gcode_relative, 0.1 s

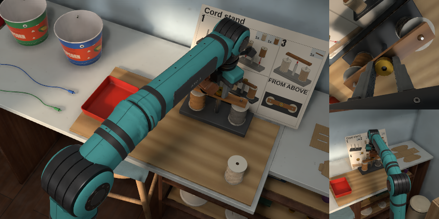R 773 71 140, 0 0 -100, -9 -100 0, 29. Camera 73 -390 1123, 43 43 -80, 72 -70 1

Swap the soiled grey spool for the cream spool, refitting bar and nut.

G91 G1 X0.0 Y0.0 Z0.0 A0.0 B0.0 C0.0 S43.9
